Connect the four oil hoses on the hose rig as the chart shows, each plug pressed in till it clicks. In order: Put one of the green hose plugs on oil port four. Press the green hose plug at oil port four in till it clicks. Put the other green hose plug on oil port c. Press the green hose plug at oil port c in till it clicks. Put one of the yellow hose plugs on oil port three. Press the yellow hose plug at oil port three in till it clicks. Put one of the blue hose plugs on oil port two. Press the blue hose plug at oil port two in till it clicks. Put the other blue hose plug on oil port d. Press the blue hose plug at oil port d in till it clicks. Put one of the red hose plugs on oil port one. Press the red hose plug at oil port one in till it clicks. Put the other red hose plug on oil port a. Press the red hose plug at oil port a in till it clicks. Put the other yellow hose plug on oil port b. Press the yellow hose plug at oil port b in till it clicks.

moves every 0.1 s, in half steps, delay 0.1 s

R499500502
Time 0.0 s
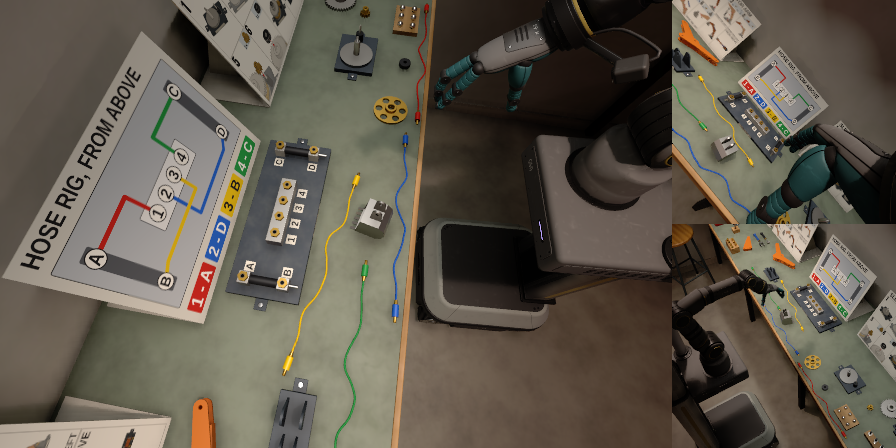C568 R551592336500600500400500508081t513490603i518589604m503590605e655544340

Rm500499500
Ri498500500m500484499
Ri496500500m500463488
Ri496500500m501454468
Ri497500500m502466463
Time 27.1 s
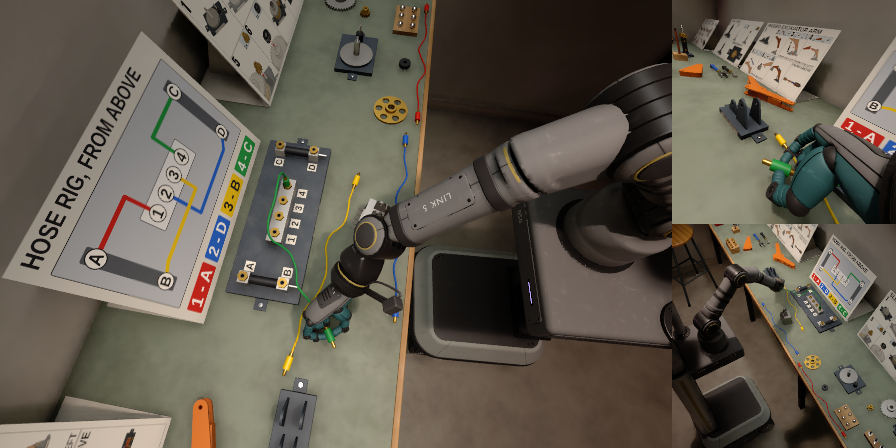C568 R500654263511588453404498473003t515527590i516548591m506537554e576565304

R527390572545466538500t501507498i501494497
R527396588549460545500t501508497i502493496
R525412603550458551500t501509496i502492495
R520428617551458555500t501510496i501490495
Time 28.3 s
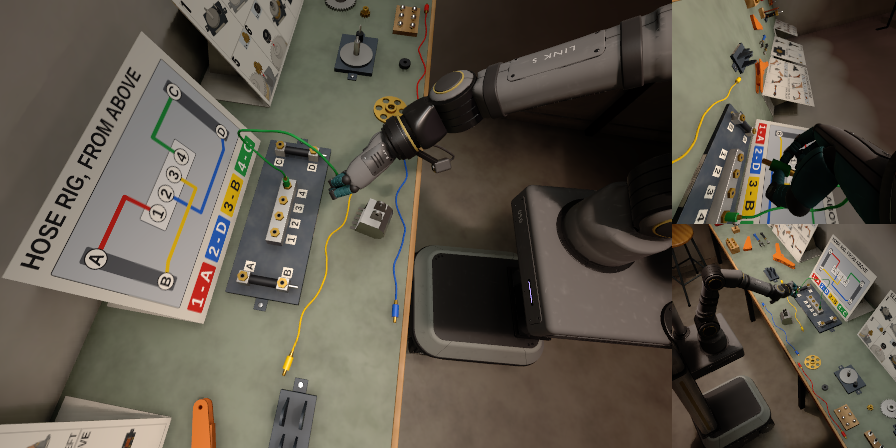C568 R502623323443579523439478424004t515526590i516547591m506538553e604545313

R437534622545530521500t501507497i501494497
R427540616546534517500t501508496i501493496
R418544604545532513500t501509496i501492496
R409548594544530509500t501510496i501491495
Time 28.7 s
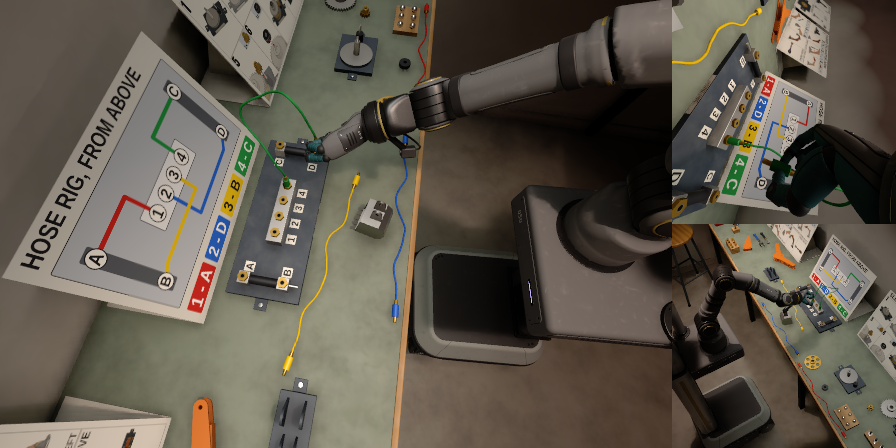C568 R490628345440561552428488431003t515527590i516547591m506538553e594550316

R410554581539522508500t501511495i502490494
R416558567533516508500
R435560552524508506500t501512495
R454558537516504504500
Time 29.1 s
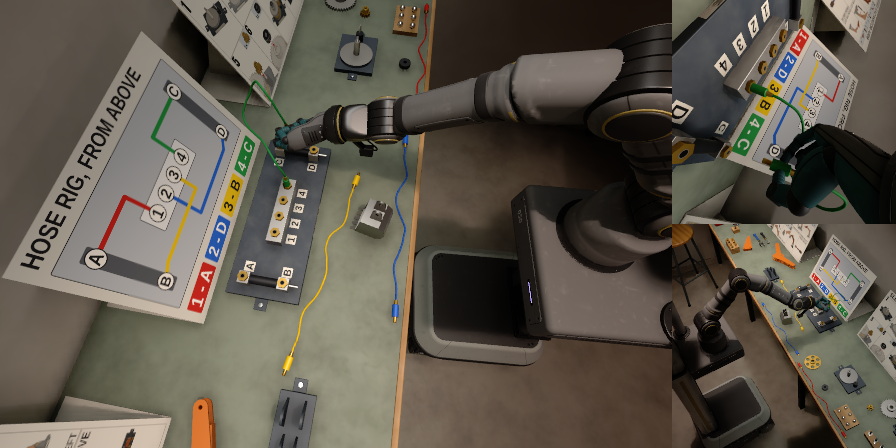C568 R475637359446545571420499440003t515527590i517547591m506538553e577563314

R473548522509500504500
R485536512
R491522506t502510495i500491495
R497512503t502506497i499494497
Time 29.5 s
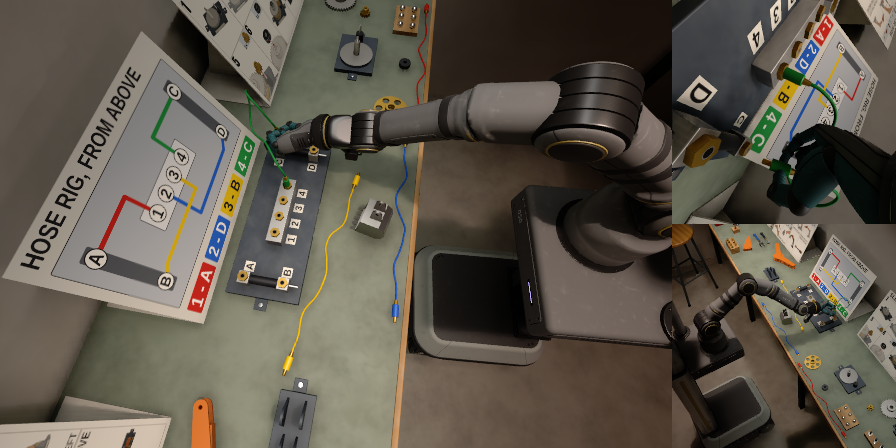C568 R471644364446540573420501440003t514527590i517547591m506538553e570573314

Rt502505498i500495498
hold
Ri501495498
hold
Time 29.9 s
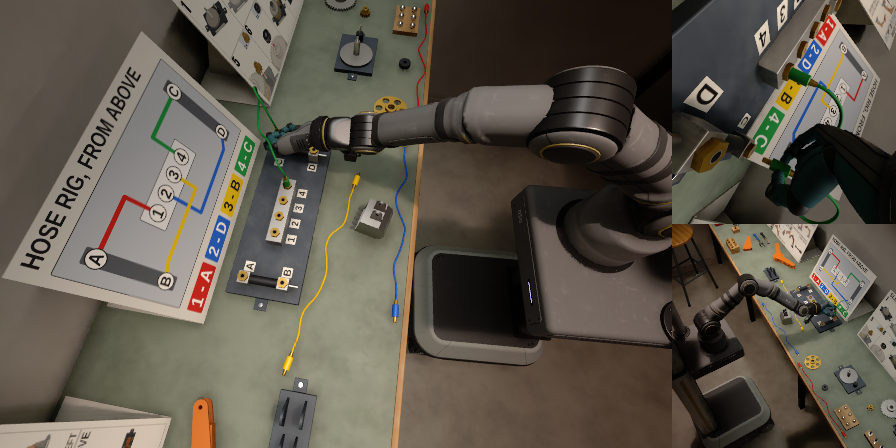C568 R470645364445540573420500440003t516527591i516547591m506538553e569575315

hold
hold
hold
R499502502496500501500
R499506502492500502500
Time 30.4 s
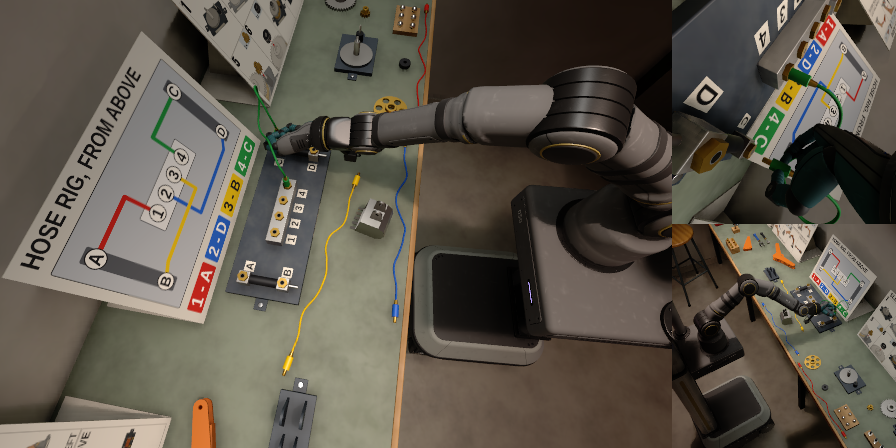C568 R470645364445540573420500440004t516527591i516547592m506538553e569575315

R499512502490500503500
R499514502490500503500
R499514502492500502500
R501510502
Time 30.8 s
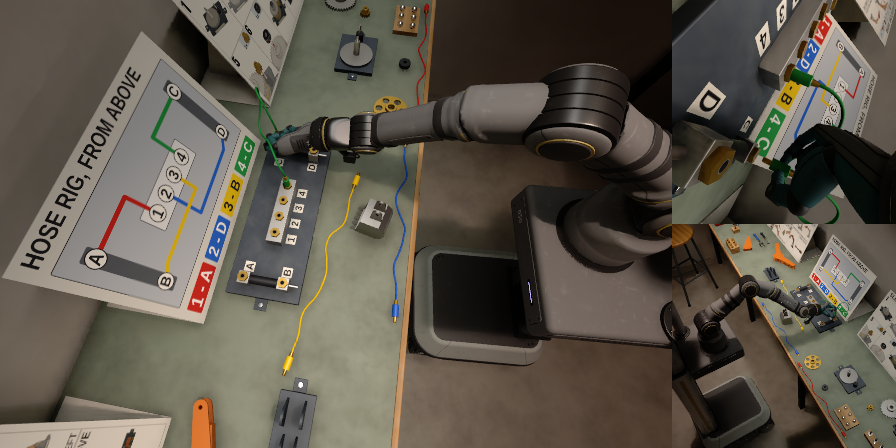C568 R470648364445543571420496440004t516527591i516547592m506538553e569576316

hold
R500502500498500501500
hold
hold
hold
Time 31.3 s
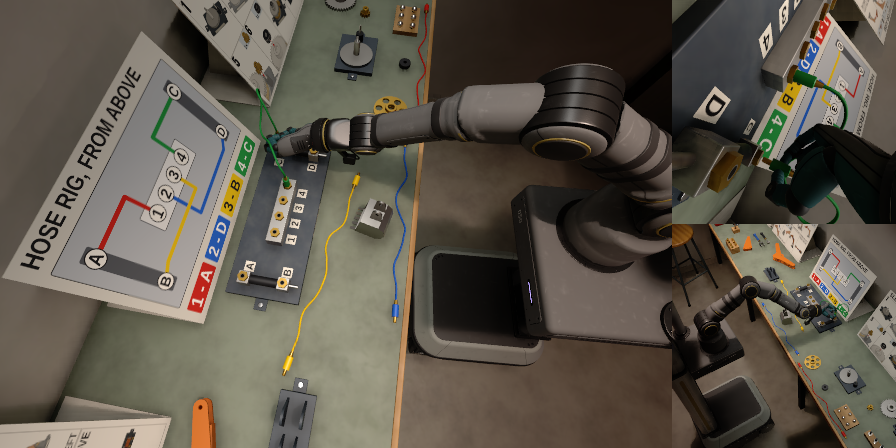C568 R470649364445545570420495440004t516527591i516547592m506538553e568577317

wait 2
R502500501
R502502501
hold
R500504500
R500506500
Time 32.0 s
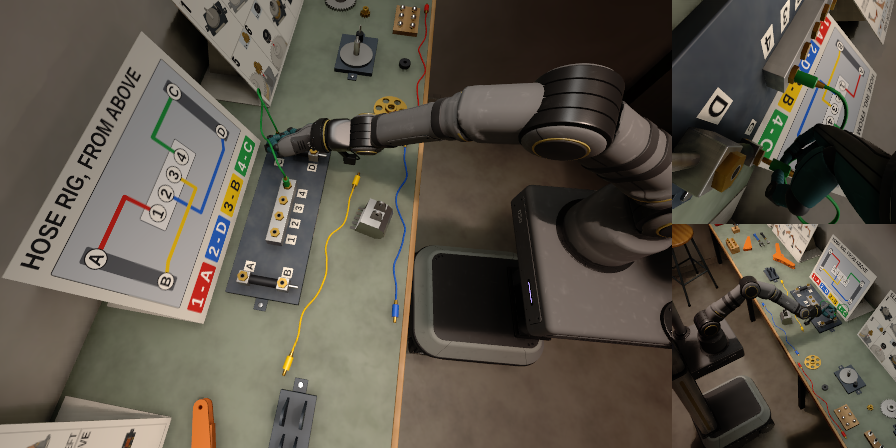C568 R470649364445545570420495440004t516527591i516547592m506538553e568577317

R500506500
R501506502
hold
hold
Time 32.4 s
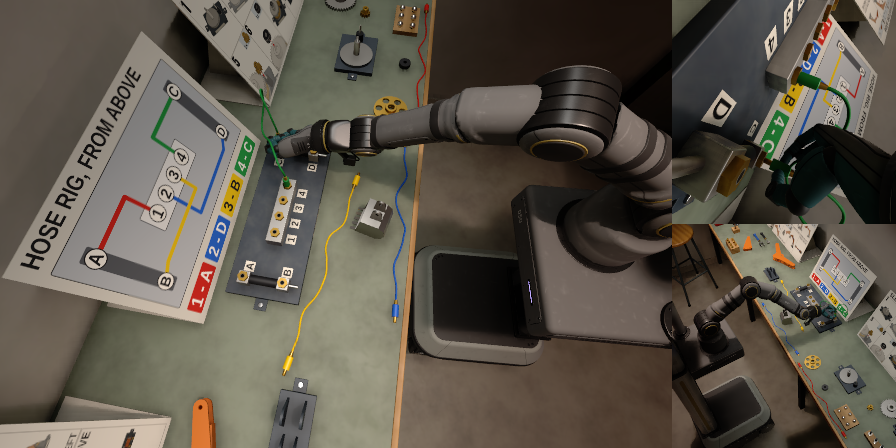C568 R470650364445544570420494440003t516527591i516547592m506538553e568577317

Rt500507497i501493497
Rt500509496i501492496
Rt500510496i502491495
Rt501511495i502489494
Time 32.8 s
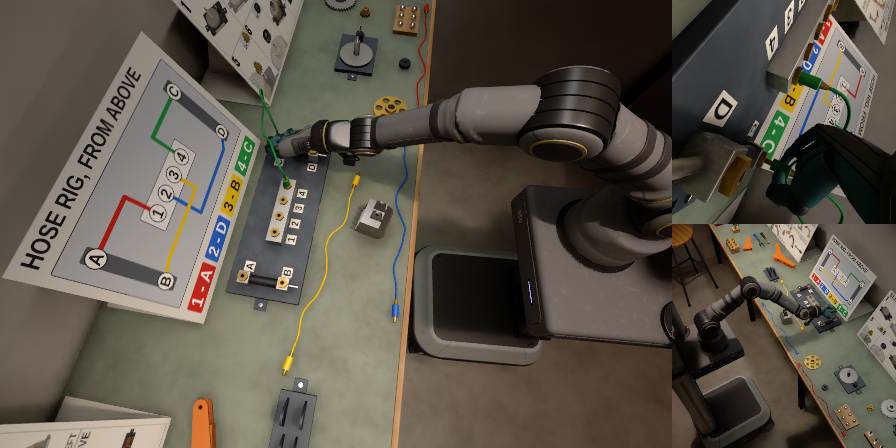C568 R470650364445545570420494440003t515527590i515547592m506538553e568578317

R500504500t501512494i502488493
R501506502i501488493
R501510502
R501512502
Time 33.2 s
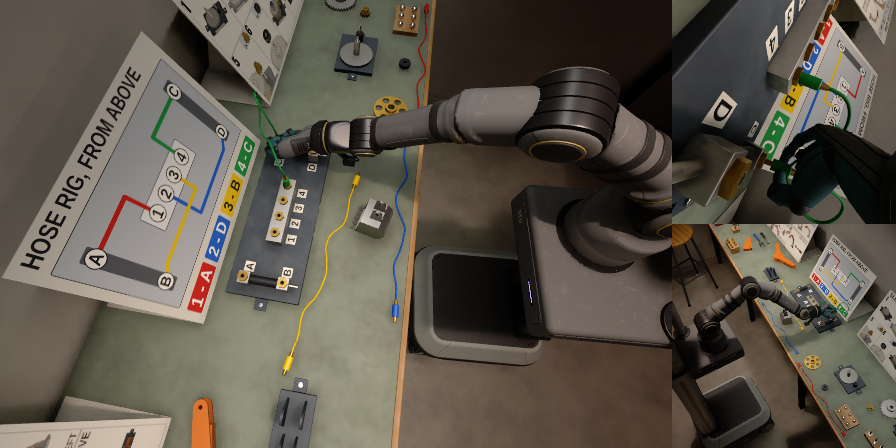C568 R470650364444544570420494440002t514528590i516547592m506538553e568578317

R501514502
R502514501
hold
hold
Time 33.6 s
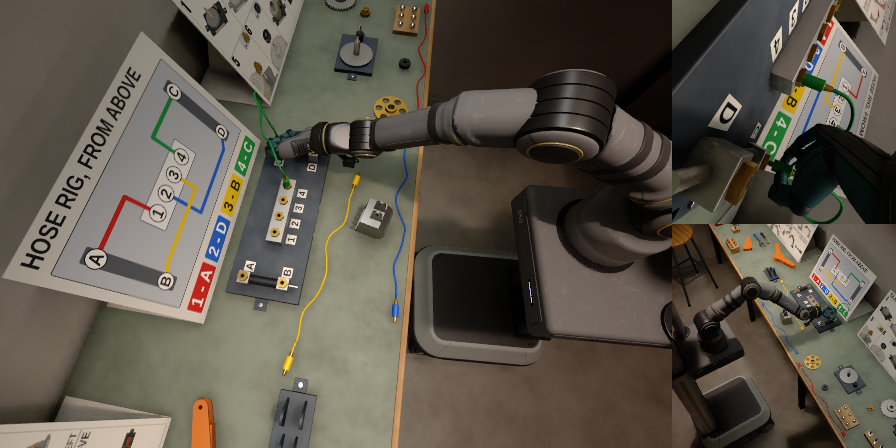C568 R470651364444544570420494440002t513528590i516547592m506538553e567579317

hold
hold
R501506504t503510495i502490494
R501504504t501504498i501495498
R501502504t500499500i500500501
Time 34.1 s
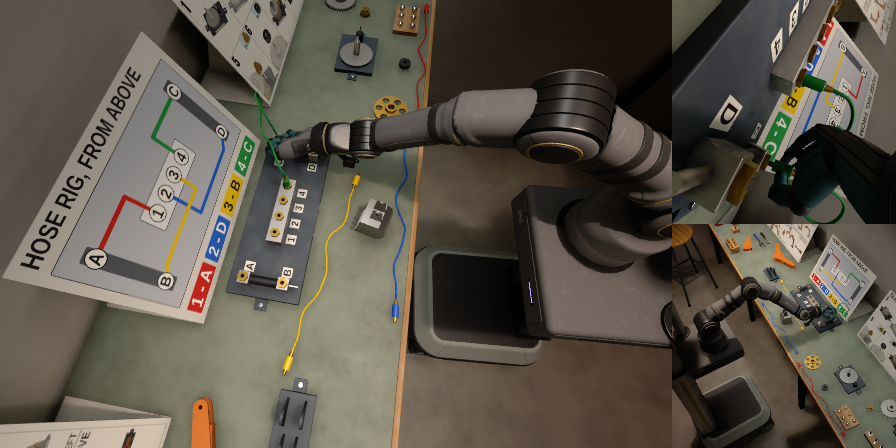C568 R470651364444544570420494440002t513528590i515547592m506538553e567579317

R501500502t500499500i500501500
Rt500498500i500501500
R501498502t500498500i500502499
R501490502501500498500t500496500i500505499
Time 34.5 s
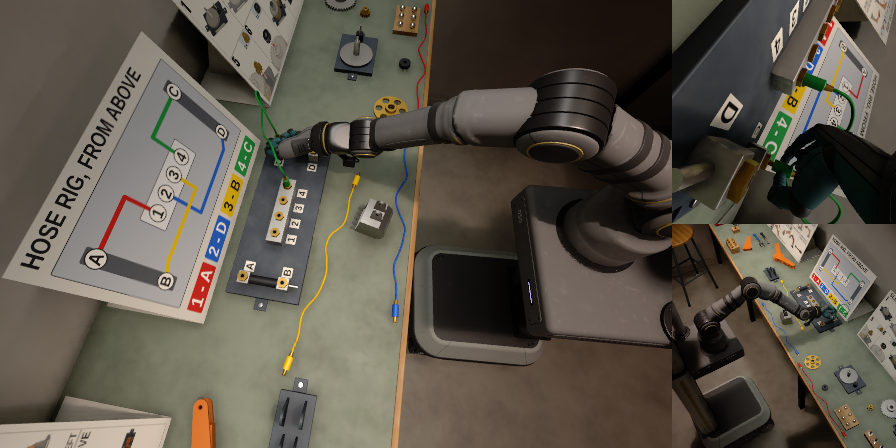C568 R470651364445545570420494440006t513526590i515550592m506538553e567578317

R500482500505500495500t501496500i499507499m500499504
R500474500504500493500t501499500i499505500m500500505
R499474498504500493500t501501500i499502500m500500505
R500480500503500495500t501501500m500500505
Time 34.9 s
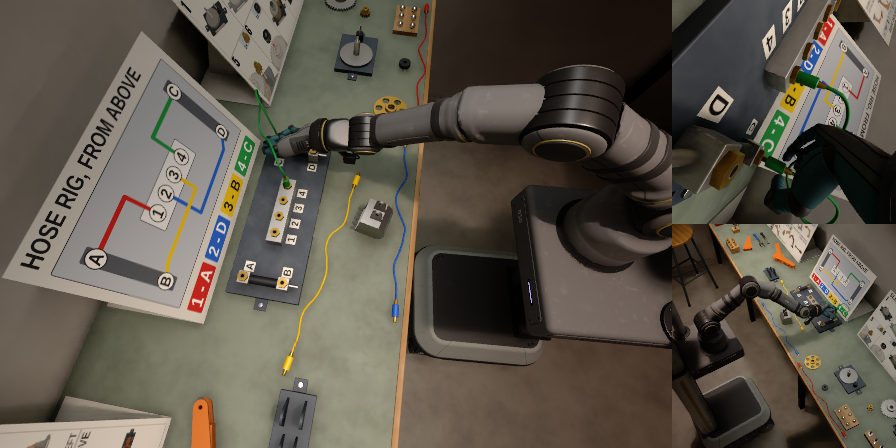C568 R470648364446545571420498440012t513522590i514556591m506538557e568577317

hold
Rm500499504
hold
hold
R499500502t501505500i501495500
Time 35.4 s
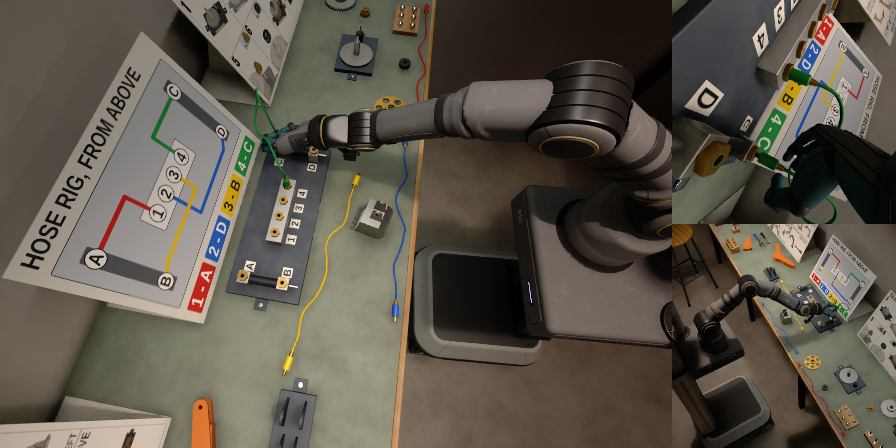C568 R470647364447545572420500440011t514523590i514556591m506537562e569575317

hold
R499500502t500504500i500495500
Ri500495500
Ri501495500
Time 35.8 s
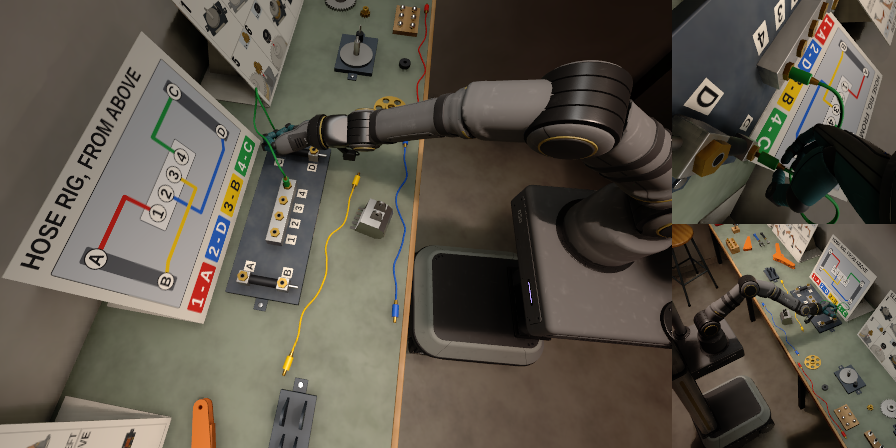C568 R470647364447545572420500440003t515528590i515551592m506537563e569575317

Rt500501500i501495500
Rt500503500i501495500
Rt500504500i500495499
Rt500500499i500499499
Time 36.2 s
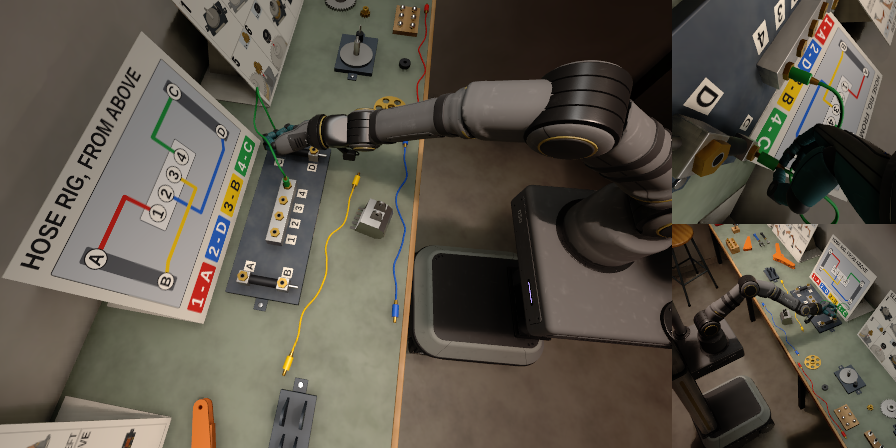C568 R470647364447545572420500440000t515529591i516545592m506537563e569575317

Rt501503498i501496498m500500499
Rt501506497i501494497m500500497
hold
Rm500500497
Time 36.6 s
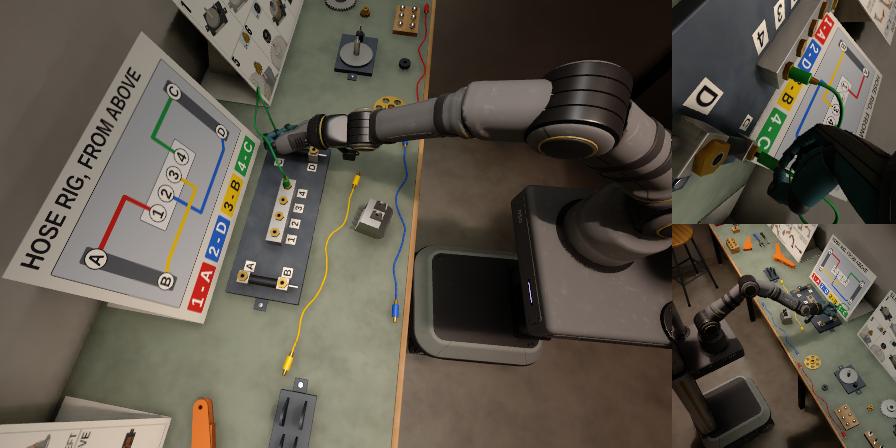C568 R470647364447545572420500440000t515530590i516544592m506537560e569575317

Rt500504499i500497498m500500497
Rt500503499
Rm500500497
hold
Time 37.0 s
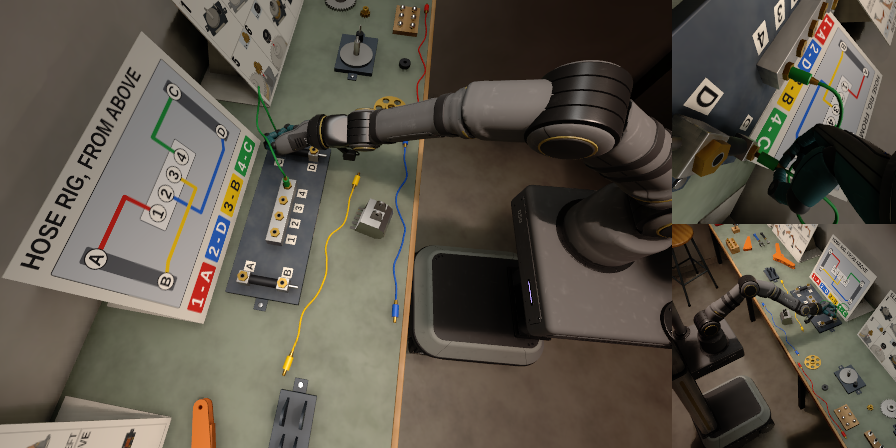C568 R470647364447545572420500440000t514530590i516544592m506537557e569575317

R501504502
R501506502
R501510502i501496498
R500514500t501504498
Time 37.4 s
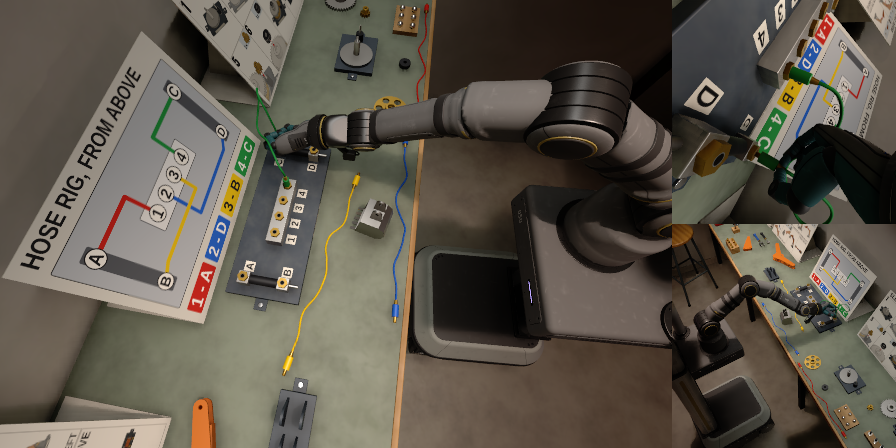C568 R470647364447545572420500440000t514530590i516544592m506537556e569575317

R502516499t501505498i501495498
R502518501i501494497m500501499
R502520501t501506498m500501498
R501522504t501506497i501493496
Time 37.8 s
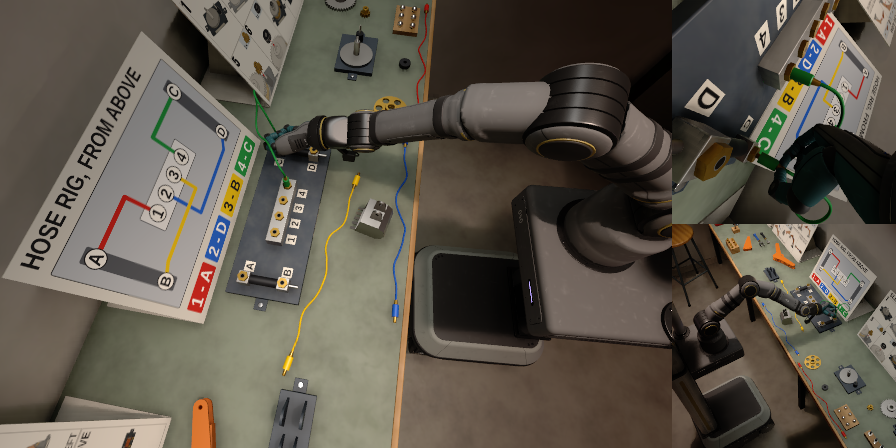C568 R469647364446544572420499440000t514530590i516545592m506537555e568576317

Rm500500498
hold
hold
hold
R505512503
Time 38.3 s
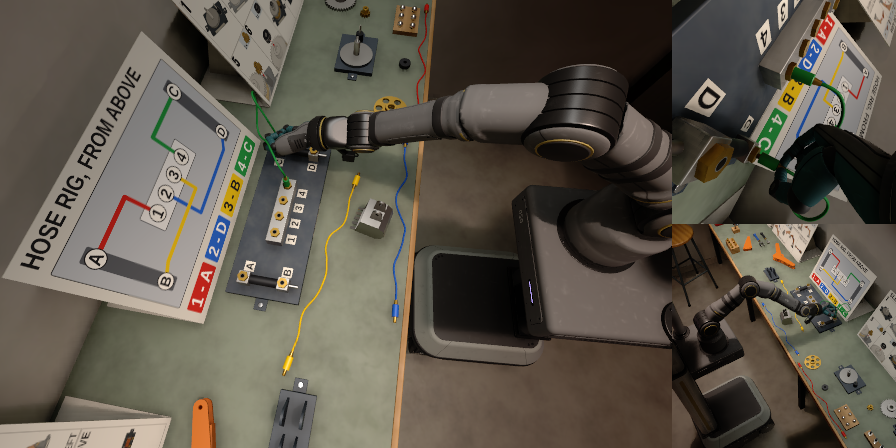C568 R469647364446544572420499440000t514531590i516545592m506538553e568577317

R509506502
R507504502
hold
R502508501
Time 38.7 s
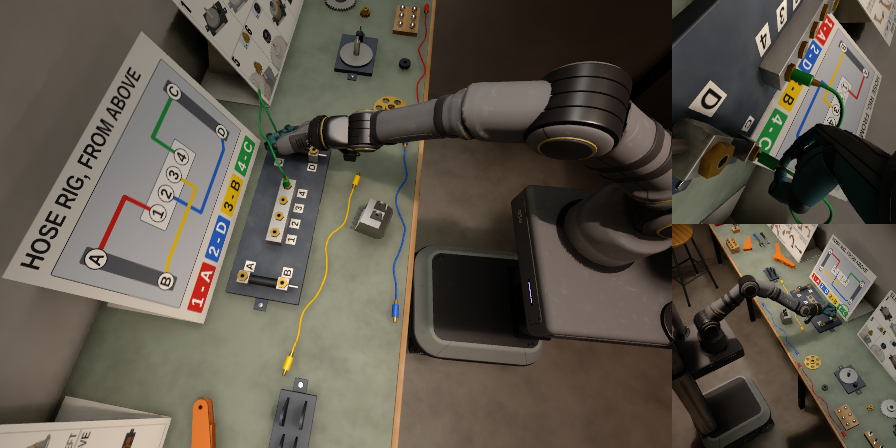C568 R470647364446545572420500440000t514531590i516545592m506538553e569576317

R502510501
R502512501
R502516501
R502518501
R502520501
